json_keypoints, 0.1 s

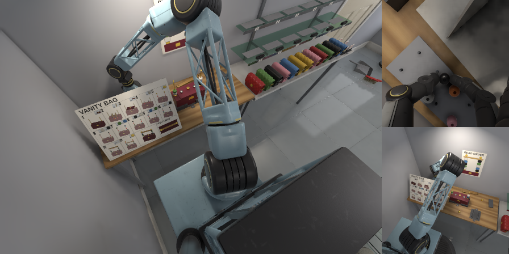R 671 130 34, -12 -12 -98, -71 71 0, 19, tips 0 -24 176, 30 124 158, 0 19 178, -30 122 159. Camera -1 170 798, 44 -25 -86, -49 -87 0
{"arm": {"points": [685.6, 145.2, 152.2, 684.8, 116.5, 34.0, 657.0, 144.4, 34.0], "thumb": [0.0, -24.0, 175.6], "index": [30.3, 123.5, 158.1], "middle": [0.0, 18.6, 178.1], "ring": [-30.3, 122.4, 158.5]}}

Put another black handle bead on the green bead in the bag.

{"arm": {"points": [685.7, 145.2, 156.0, 679.2, 122.3, 37.8, 662.8, 138.8, 37.8], "thumb": [0.0, -10.0, 170.6], "index": [30.3, 114.8, 165.3], "middle": [0.0, -2.3, 169.1], "ring": [-30.3, 115.0, 164.5]}}
